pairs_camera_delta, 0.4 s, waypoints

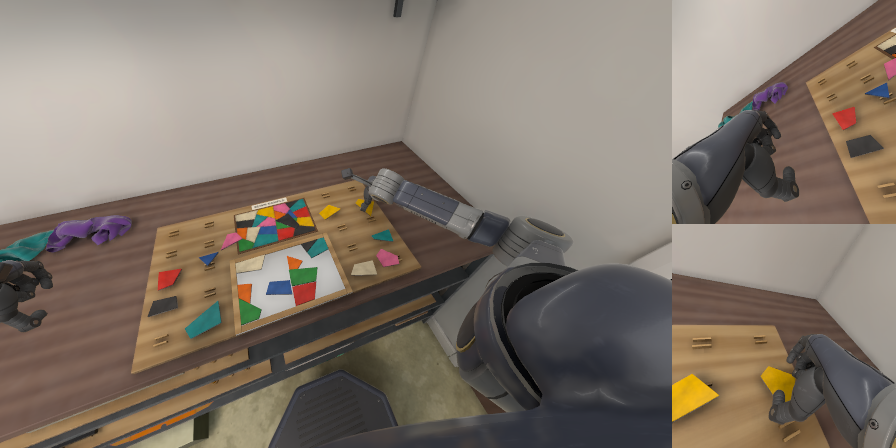R 100 -81 773, -21 50 84, 32 -78 54, 29, tips 16 16 108, 16 77 109, 6 43 74, -10 40 66, -22 39 59. L -527 142 411, 0 65 76, 51 65 -56, 31, tips 16 -15 107, 16 -78 108, 6 -44 74, -10 -40 66, -21 -39 59. Base. Camera 1415, 0 -65 -76

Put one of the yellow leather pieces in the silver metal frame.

R: position x=+2 y=+2 z=+2 rotation rx=+0.0 ry=-1.2 rz=-1.8 grip=+3 thumb thumb_x=+0 thumb_y=-2 thumb_z=+0 index index_x=+0 index_y=+2 index_z=+0 middle middle_x=+0 middle_y=+0 middle_z=+1 ring ring_x=+0 ring_y=+0 ring_z=+0 little little_x=+1 little_y=+0 little_z=+0 | L: position x=+0 y=+0 z=+0 grip=+1 thumb thumb_x=-1 thumb_y=+0 thumb_z=+0 index index_x=+0 index_y=+0 index_z=+0 middle middle_x=+0 middle_y=+0 middle_z=-1 ring ring_x=+0 ring_y=+0 ring_z=+0 little little_x=+0 little_y=+0 little_z=+0 | base forward=+0 left=+0 turn_left=+0.0
